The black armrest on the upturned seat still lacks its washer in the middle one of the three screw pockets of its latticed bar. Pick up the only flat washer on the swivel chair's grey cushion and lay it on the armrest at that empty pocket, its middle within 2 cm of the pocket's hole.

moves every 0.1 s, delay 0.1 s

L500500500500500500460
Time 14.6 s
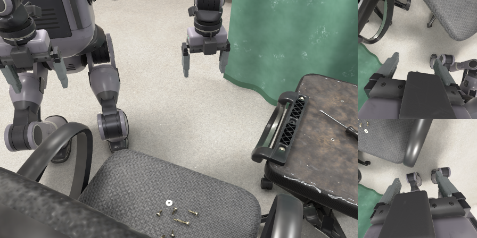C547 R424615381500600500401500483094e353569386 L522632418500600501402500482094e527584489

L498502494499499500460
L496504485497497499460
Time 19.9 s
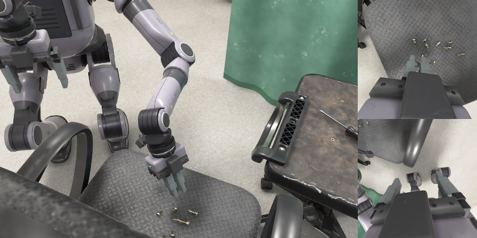C547 R424615381500600500401500483094e353569386 L506676351527590466422500437016e506633440

L538471523500496500500e525483521
L541476525500495500500
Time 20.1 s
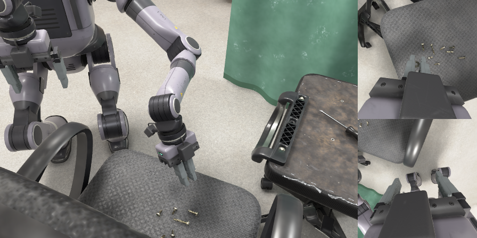C547 R424615381500600500401500483094e353569386 L514669356529590466424500435016e511629445

L542480526500495500500
L542483527501495500500
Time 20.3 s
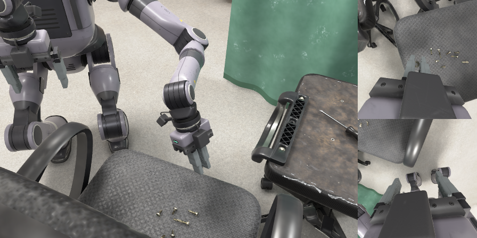C547 R424615381500600500401500483094e353569386 L524665362530590467426500432016e516626451

L544485526500494500500
L544488527500494500500
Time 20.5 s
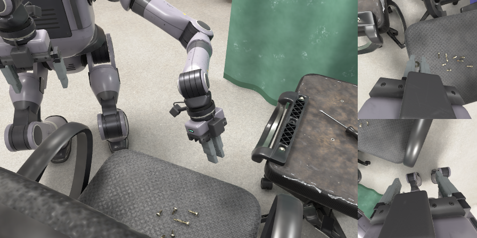C547 R424615381500600500401500483094e353569386 L534661368531590469430500429016e519623456

L545490527500495500500
L545491527500495500500
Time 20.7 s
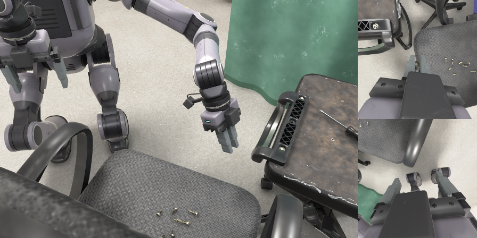C547 R424615381500600500401500483094e353569386 L544659374532590470432500426016e522619462

L545493527500494500500
L545495528500494500500
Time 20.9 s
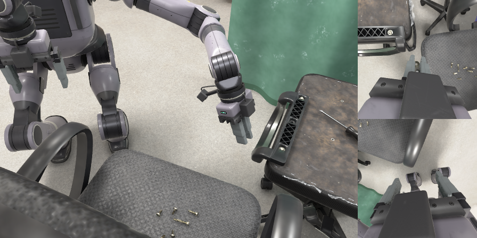C547 R424615381500600500401500483094e353569386 L554657380534590472436500423016e524616466

L545496528500495500500
L546497528500495500500
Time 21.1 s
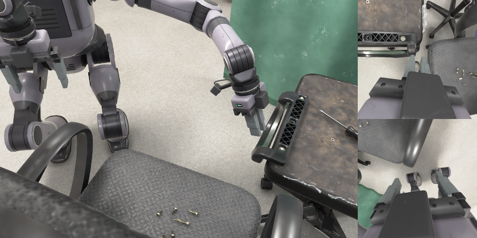C547 R424615381500600500401500483094e353569386 L564656386535590473439500421016e526613470

L545500527500494500500e504487511
L546501527500494500500
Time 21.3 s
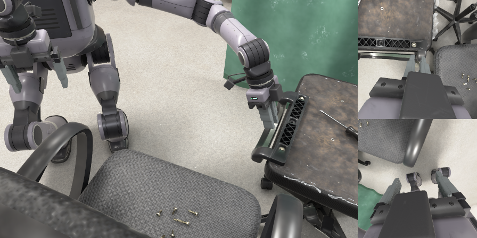C547 R424615381500600500401500483094e353569386 L574656392536590475442500418016e527610473

L546503528500495499500
L544506527500495499500
